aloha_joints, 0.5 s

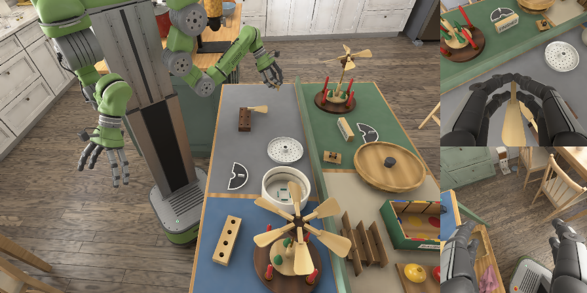R joints -8 -66 96 94 96 132 -86, 390 -299 276, 31 -53 -79, -86 -50 0, 126, tips 18 -74 147, 18 74 147, -18 74 147, -18 -74 147. L joints 89 -28 50 103 86 -133 86, 228 540 179, 58 21 -79, 36 -93 1, 0, tips 18 5 146, 18 -8 146, -18 -11 147, -18 11 147. Torso joints 801. Base. Camera 993 -211 839, -62 33 -71, 54 84 -8
[1.560, -0.495, 0.869, 1.795, 1.493, -2.321, 1.510, 0.00, 0.018, 0.005, 0.146, 0.018, -0.008, 0.146, -0.018, -0.011, 0.147, -0.018, 0.011, 0.147, -0.133, -1.152, 1.675, 1.649, 1.674, 2.298, -1.502, 1.00, 0.018, -0.074, 0.147, 0.018, 0.074, 0.147, -0.018, 0.074, 0.147, -0.018, -0.074, 0.147, 0.801, 0.000, 0.000, 0.000]

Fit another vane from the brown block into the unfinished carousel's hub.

[1.560, -0.494, 0.869, 1.795, 1.493, -2.321, 1.509, 0.00, 0.018, 0.003, 0.145, 0.018, -0.004, 0.144, -0.018, -0.004, 0.145, -0.018, 0.005, 0.145, -0.133, -1.152, 1.675, 1.649, 1.674, 2.298, -1.503, 1.00, 0.018, -0.074, 0.147, 0.018, 0.074, 0.147, -0.018, 0.074, 0.147, -0.018, -0.074, 0.147, 0.801, -0.007, 0.007, -0.029]
